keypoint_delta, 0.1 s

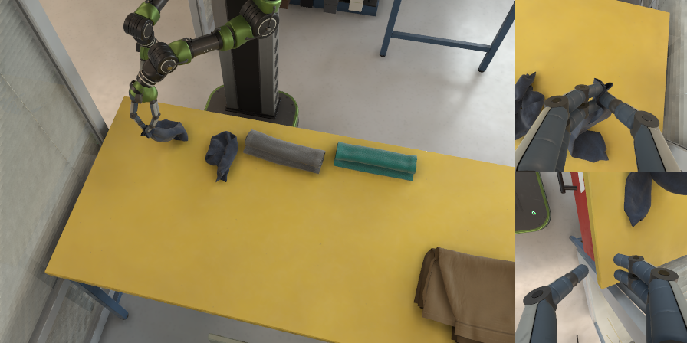R -443 1434 1170, -10 90 -41, -21 -43 -88, 33, tips 0 -26 145, 12 25 147, -12 25 146. L -407 1332 889, -4 79 -61, -100 1 8, 0, tips 0 6 145, 12 -7 147, -12 -6 147. Base. Camera 2328, -3 88 47, 100 3 0

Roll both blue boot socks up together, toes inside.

R500500500501502504499498496t500500500i500500499m500501500 L477501502504502502504502503t500484491i500513494m500513494 B500500500
